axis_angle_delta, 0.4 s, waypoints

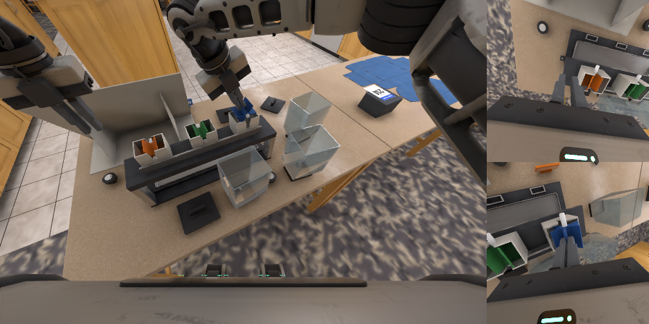R 502 10 1022, 18 -36 -91, 40 -82 41, 2. L 380 329 1052, 0 -1 -100, 44 -90 1, 12. Base. Head 0 54. Camera 113 0 1291, 58 0 -81, 0 -100 0

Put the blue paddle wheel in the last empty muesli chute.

right position: 0.1 0.0 -3.4; rotation: 0.73 0.06 -0.68 0.2; gripper: 0.0
left position: 0.0 0.0 0.0
base: 0.0 0.0 0.0
